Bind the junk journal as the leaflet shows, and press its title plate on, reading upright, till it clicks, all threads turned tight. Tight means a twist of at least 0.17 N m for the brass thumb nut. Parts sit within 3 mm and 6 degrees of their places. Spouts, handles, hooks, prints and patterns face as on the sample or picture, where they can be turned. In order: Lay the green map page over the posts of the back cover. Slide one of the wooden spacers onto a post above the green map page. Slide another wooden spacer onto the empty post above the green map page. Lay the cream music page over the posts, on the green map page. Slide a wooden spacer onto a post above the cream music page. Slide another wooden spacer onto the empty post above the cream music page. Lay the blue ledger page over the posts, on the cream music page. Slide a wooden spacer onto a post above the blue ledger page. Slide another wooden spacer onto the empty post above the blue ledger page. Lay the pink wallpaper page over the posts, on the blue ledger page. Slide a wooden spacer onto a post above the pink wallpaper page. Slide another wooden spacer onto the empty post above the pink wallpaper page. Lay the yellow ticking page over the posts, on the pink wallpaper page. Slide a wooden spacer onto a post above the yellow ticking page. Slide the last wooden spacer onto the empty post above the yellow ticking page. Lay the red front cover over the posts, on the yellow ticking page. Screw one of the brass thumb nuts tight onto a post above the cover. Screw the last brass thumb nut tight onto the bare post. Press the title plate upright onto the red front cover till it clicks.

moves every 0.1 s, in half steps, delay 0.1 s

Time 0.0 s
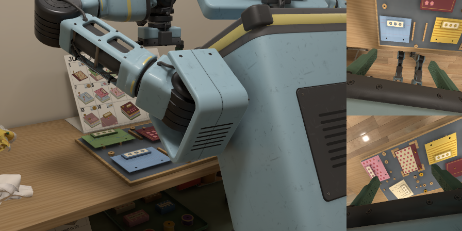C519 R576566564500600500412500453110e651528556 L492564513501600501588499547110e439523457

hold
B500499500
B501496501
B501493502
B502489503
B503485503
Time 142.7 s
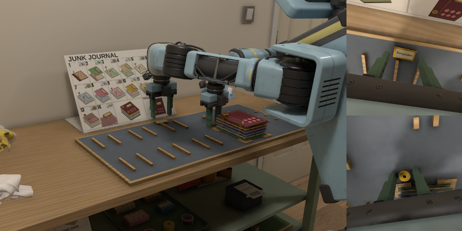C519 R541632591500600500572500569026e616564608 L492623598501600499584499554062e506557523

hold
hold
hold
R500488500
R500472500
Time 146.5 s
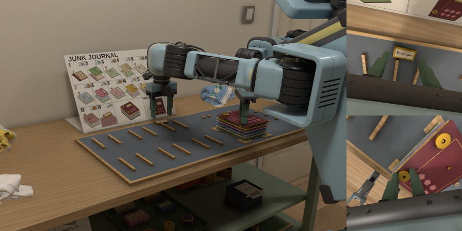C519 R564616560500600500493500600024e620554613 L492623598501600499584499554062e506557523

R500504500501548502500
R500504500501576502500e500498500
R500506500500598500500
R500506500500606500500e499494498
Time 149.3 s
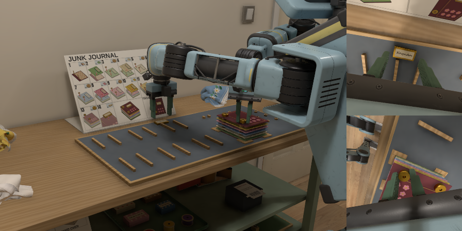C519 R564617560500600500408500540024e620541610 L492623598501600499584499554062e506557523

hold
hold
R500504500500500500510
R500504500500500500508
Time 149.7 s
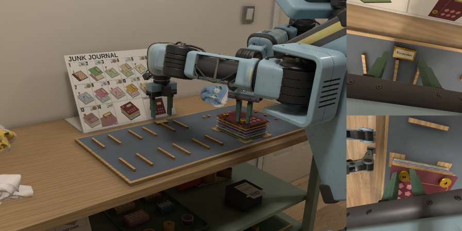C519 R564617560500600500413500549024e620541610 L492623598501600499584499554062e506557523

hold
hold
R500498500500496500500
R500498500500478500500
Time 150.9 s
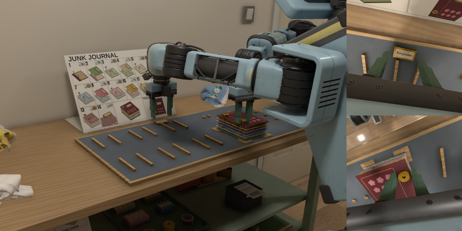C519 R564617560500600500424500435032e620546611 L492623598501600499584499554062e506557523

R500500500500394500500e498512501
R500500500500396500500
R500500500500396500500e501504502
R500500500500394500500
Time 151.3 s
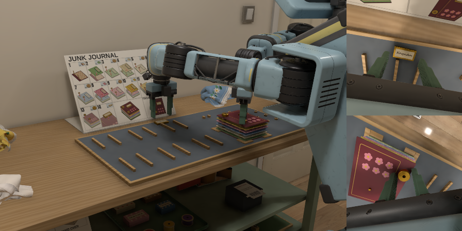C519 R564617560500600499493499400032e620548612 L492623598501600499584499554062e506557523

R500500500501394502500
R500500500500396500500
R500500500502396499500e496504497
R499500498500394500500
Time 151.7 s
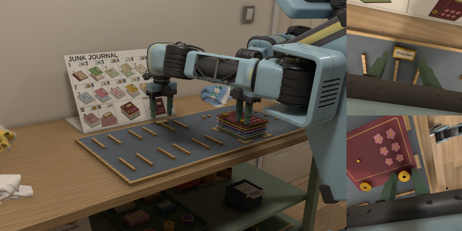C519 R564617560500600500567500425032e620551612 L492623598501600499584499554062e506558523

R502500499500394500500
R501500502500396500500e500502500
R500502500500396500500
R500500500500394500500
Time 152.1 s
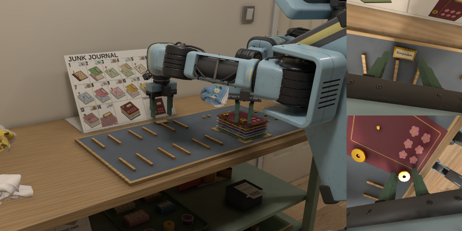C519 R564617560500600500600500496032e620552612 L492623598501600499584499554062e506557523

R502500499500394500500e501506502
R500500500501396502500
R500500500500396500500
R501500502500394500500e500502500
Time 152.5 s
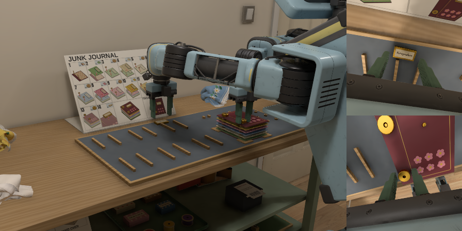C519 R564617560500600500573500568032e620554612 L492623598501600499584499554062e506557523

R500500500500394500500
R500500500500394500500
R500502500500398500500e501506502
R500500500500418500500
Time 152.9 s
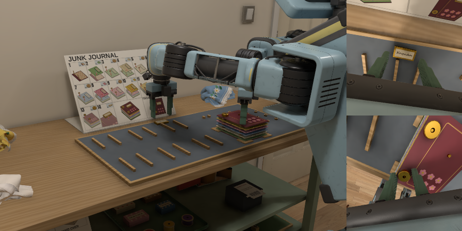C519 R564617560500600500511500599032e620555613 L492623598501600499584499554062e506557523

R500500500500442500500
R500500500500468500500
hold
hold
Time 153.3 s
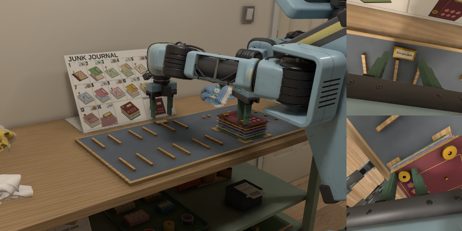C519 R564617560500600500465500594032e621555613 L492623598501600499584499554062e506557523

R500500500500500500468
hold
hold
hold
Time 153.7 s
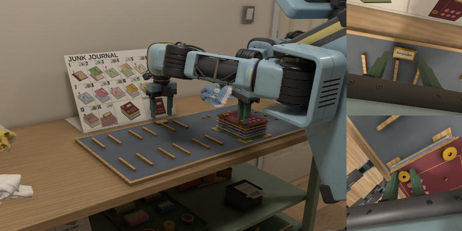C519 R564617560500600500465500594024e621555613 L492623598501600499584499554062e506557523

R500500500500504500500
R500500500500524500500
R500500500500546500500
R500502500500572500500e499492498
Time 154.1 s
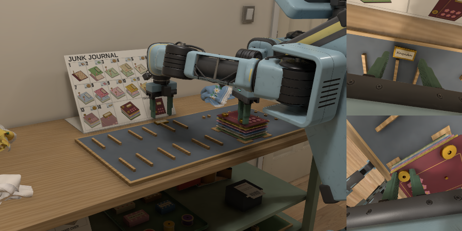C519 R564617560500600500477500597024e621555613 L492623598501600499584499554062e506557523

R500502500500594500500
R500502500500604500500
R500504500500606500500e500498500
R500504500500606500500
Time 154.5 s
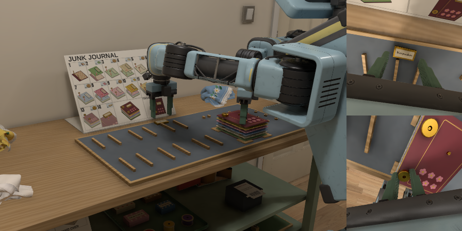C519 R564617560500600500546500589024e620554612 L492623598501600499584499554062e506557523

R500504500500606500500e499492498
R500504500500606500500
R500502500500606500500
R500502500500606500500e499492498
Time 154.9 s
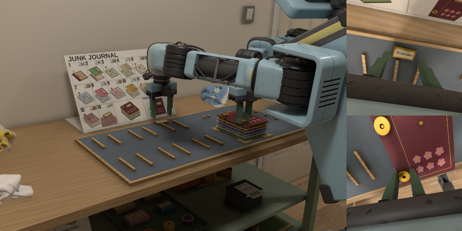C519 R564617560500600500596500529024e620553612 L492623598501600499584499554062e506557523

R500502500500606500500
R500502500500606500500
R500502500500606500500
R500502500500606500500e499494498
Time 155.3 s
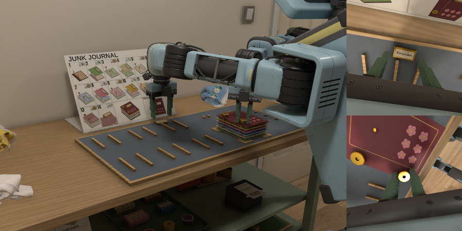C519 R564617560500600500587500452024e620552612 L492623598501600499584499554062e506557523

R500502500500606500500
R500502500500606500500e498490496
R500502500500606500500
R500502500500604500500e498490496
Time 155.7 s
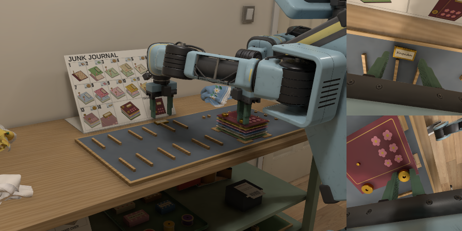C519 R564617560500600500526500403024e620550612 L492623598501600499584499554062e506557523

R500502500500604500500
R500502500500606500500
R500502500500606500500e498490496
R500502500500606500500
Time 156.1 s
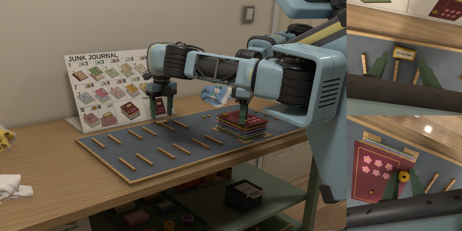C519 R564617560500600500458500409024e620548612 L492623598501600499584499554062e506557523

R500502500500606500500e498486496
R500502500500606500500
R500502500500606500500
R500502500500606500500e499482494
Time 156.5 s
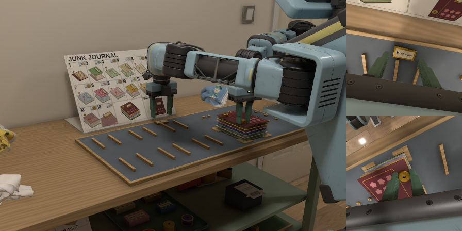C519 R564617560500600500403500477024e620545611 L492623598501600499584499554062e506557523

R499502498500602500500
R499502498500584500500
R499500498500560500500
R499500498500532500500
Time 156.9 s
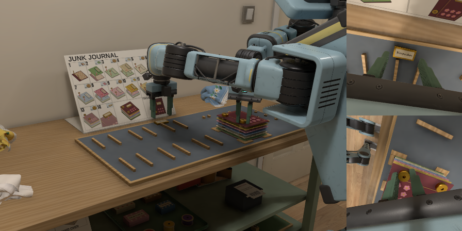C519 R564617560500600500410500544024e620542610 L492623598501600499584499554062e506557523

hold
hold
R499500498500500500510
R499500498500500500508
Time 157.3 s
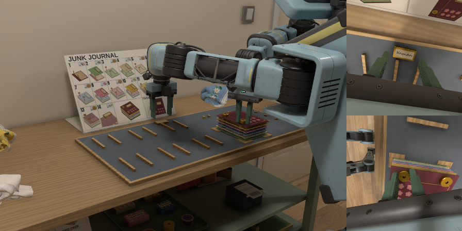C519 R564617560500600500414500552024e620542610 L492623598501600499584499554062e506557523

hold
hold
R501500502500494500500
R501500502500472500500
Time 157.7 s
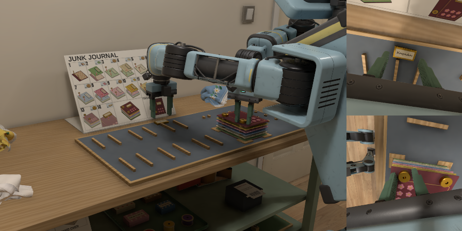C519 R564617560500600500414500551032e620542610 L492623598501600499584499554062e506557523

R500500500500444500500
R500500500500418500500e502506504
R498500501500400500500
R500498500500392500500
